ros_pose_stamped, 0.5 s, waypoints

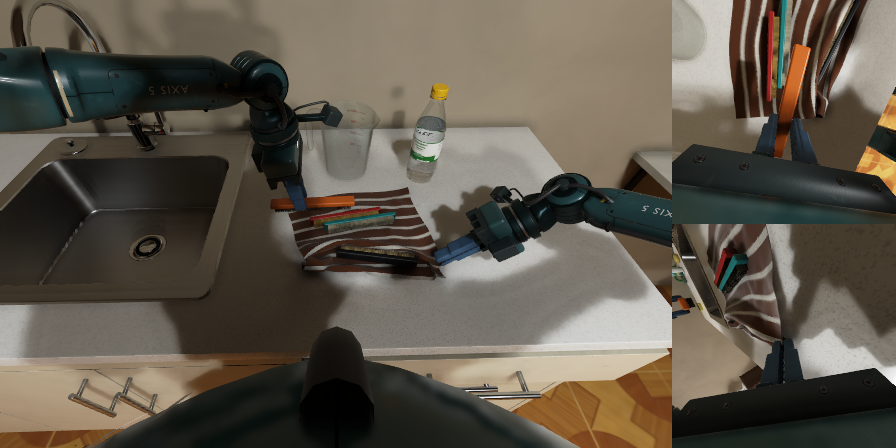R 450 -194 934, -5 76 -64, 5 -64 -77, 4. L 518 64 1016, 1 -17 -99, -100 -5 0, 19. Base. Head 0 48. Camera 108 0 1402, 67 0 -74, 0 -100 0
right_pose: {position: {x: 0.4504, y: -0.1939, z: 0.9335}, orientation: {x: -0.906, y: -0.036, z: 0.012, w: 0.422}}
right_gripper: {position: 0.0038}
left_pose: {position: {x: 0.5176, y: 0.0644, z: 1.0163}, orientation: {x: 0.721, y: -0.688, z: 0.061, w: 0.060}}
left_gripper: {position: 0.0189}
base: {forward: 0.0000, left: 0.0000, turn_left: 0.000}
head: {pan: 0.002, tilt: 0.838}

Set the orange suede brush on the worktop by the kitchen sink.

right_pose: {position: {x: 0.4503, y: -0.1950, z: 0.9344}, orientation: {x: -0.906, y: -0.036, z: 0.012, w: 0.422}}
right_gripper: {position: 0.0184}
left_pose: {position: {x: 0.5025, y: 0.0870, z: 1.0101}, orientation: {x: 0.708, y: -0.700, z: 0.038, w: 0.082}}
left_gripper: {position: 0.0128}
base: {forward: 0.0002, left: 0.0002, turn_left: 0.000}
head: {pan: 0.002, tilt: 0.836}
